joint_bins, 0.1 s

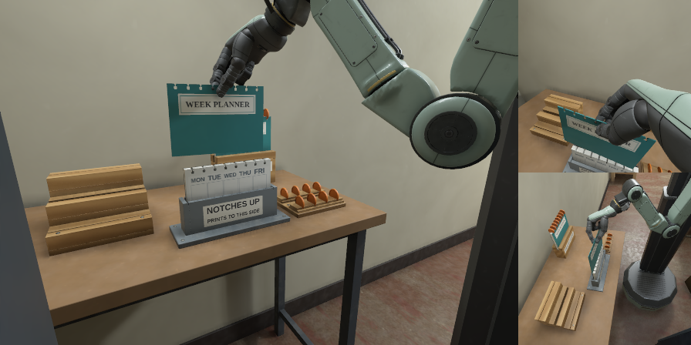R joints 68 10 132 5 -93 36, 331 -462 1124, 49 -8 -87, -4 -100 7, 0, tips 20 47 148, 30 64 150, 9 62 150, -13 51 68. Torso joints 740. Base. Camera 556 127 1112, -45 -85 -27, -88 47 -1

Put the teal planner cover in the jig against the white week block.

130 126 131 130 127 127 0 128 128 128 128 128 128 128 128 128 128 128 128 128 128 128 128
